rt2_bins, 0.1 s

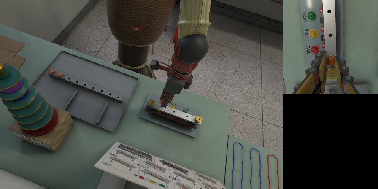R 649 147 139, 0 0 -100, 96 -26 0, 15. Base. Camera 1016 -1 743, -53 8 -84, -6 99 13

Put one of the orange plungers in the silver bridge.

0 128 127 128 128 128 128 254 128 128 128
